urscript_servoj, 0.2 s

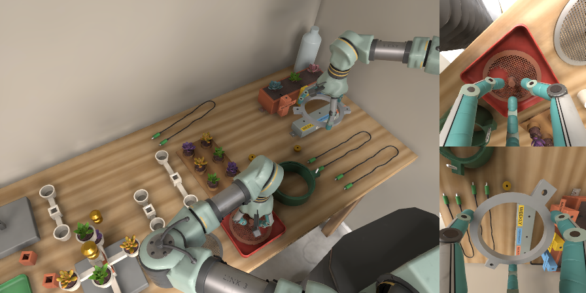R joints 107 20 -123 66 -89 87 -148, 618 -178 156, 0 0 -100, 94 -35 0, 136, tips 0 -78 147, 65 38 147, -65 37 147. L joints 71 45 -82 124 -142 113 132, 400 189 52, 0 0 -100, -3 100 0, 34, tips 0 25 147, 21 -13 146, -22 -13 147. Torso joints 367. Base. Camera 94 461 918, 54 -27 -80, -41 -91 3
servoj([1.8751, 0.3525, -2.1509, 1.1493, -1.5470, 1.5251, -2.5914]) # right
rq_move(11) # right
set_thumb([0.000, -0.078, 0.147]) # right
set_index([0.065, 0.038, 0.147]) # right
set_middle([-0.065, 0.037, 0.147]) # right
servoj([1.2372, 0.7858, -1.4281, 2.1598, -2.4759, 1.9793, 2.2973]) # left
rq_move(194) # left
set_thumb([0.000, 0.025, 0.147]) # left
set_index([0.021, -0.013, 0.146]) # left
set_middle([-0.022, -0.013, 0.147]) # left
set_torso([0.367])
set_base([0.000, 0.000, 0.0000])

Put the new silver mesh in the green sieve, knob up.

servoj([1.8763, 0.3531, -2.1507, 1.1510, -1.5471, 1.5251, -2.5903]) # right
rq_move(37) # right
set_thumb([0.003, -0.055, 0.151]) # right
set_index([0.035, 0.016, 0.150]) # right
set_middle([-0.043, 0.025, 0.150]) # right
servoj([1.3436, 0.8426, -1.3814, 2.2023, -2.3805, 2.0591, 2.2427]) # left
rq_move(193) # left
set_thumb([0.000, 0.025, 0.146]) # left
set_index([0.022, -0.013, 0.146]) # left
set_middle([-0.023, -0.013, 0.147]) # left
set_base([0.000, 0.000, 0.0001])
